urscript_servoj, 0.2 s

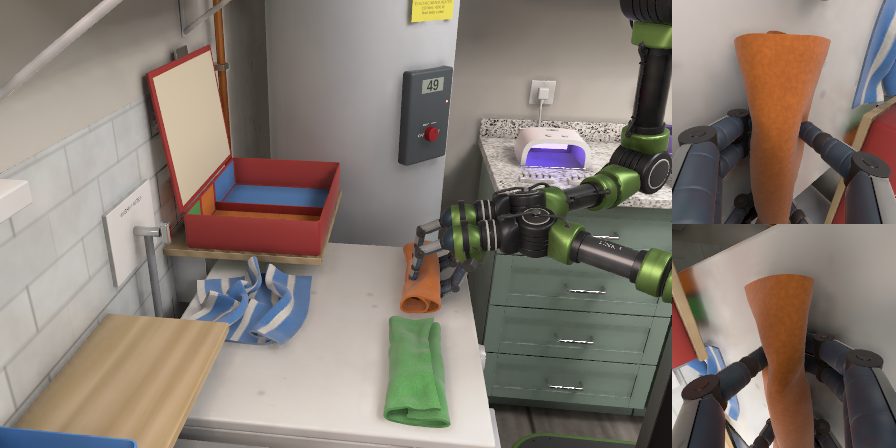R joints -37 -15 105 -73 -38 -104, 508 -52 30, 65 0 -76, -76 0 -65, 17, tips 0 -17 144, 12 16 145, -12 18 146. L joints -36 -15 105 -73 -37 -104, 510 53 33, 65 0 -76, 76 0 65, 25, tips 0 21 145, 12 -20 146, -12 -21 146. Torso joints 670. Base. Camera 557 1081 628, 11 -90 -42, -99 -13 1
servoj([-0.6408, -0.2542, 1.8334, -1.2828, -0.6666, -1.8066]) # right
rq_move(220) # right
set_thumb([0.000, -0.017, 0.144]) # right
set_index([0.012, 0.016, 0.145]) # right
set_middle([-0.012, 0.018, 0.146]) # right
servoj([-0.6284, -0.2561, 1.8391, -1.2821, -0.6462, -1.8111]) # left
rq_move(205) # left
set_thumb([0.000, 0.021, 0.145]) # left
set_index([0.012, -0.020, 0.146]) # left
set_middle([-0.012, -0.021, 0.146]) # left
set_torso([0.670])
set_base([0.000, 0.000, 0.0000])

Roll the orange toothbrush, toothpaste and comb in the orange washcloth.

servoj([-0.6270, -0.2395, 1.8655, -1.1017, -0.6966, -1.9795]) # right
rq_move(250) # right
set_thumb([0.000, -0.015, 0.143]) # right
set_index([0.012, 0.014, 0.145]) # right
set_middle([-0.012, 0.015, 0.145]) # right
servoj([-0.6159, -0.2477, 1.8675, -1.1333, -0.6669, -1.9530]) # left
rq_move(235) # left
set_thumb([0.000, 0.017, 0.143]) # left
set_index([0.012, -0.018, 0.145]) # left
set_middle([-0.012, -0.017, 0.145]) # left
set_base([0.000, 0.000, -0.0002])
